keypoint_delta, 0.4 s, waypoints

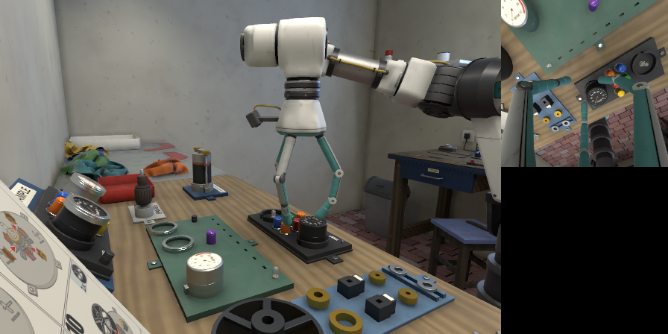R 88 192 522, 1 100 0, 57 -1 82, 63, tips 0 -38 199, 33 19 199, -33 19 199. Camera 1126, 0 20 98, 100 -1 0

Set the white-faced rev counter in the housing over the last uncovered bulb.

R363504393496499497502499504t500501500i501500500m500500500
